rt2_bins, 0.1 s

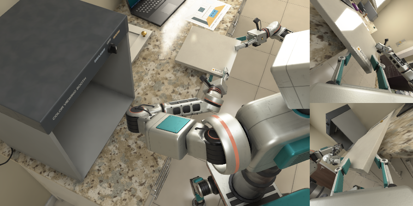R 665 -157 47, -4 100 -8, 87 0 -49, 84. L 510 14 50, 77 -56 -31, -31 -75 58, 71. Camera -261 629 1167, 53 -18 -83, -33 -94 0

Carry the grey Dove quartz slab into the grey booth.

0 128 128 129 128 128 128 112 128 128 129 128 128 129 139
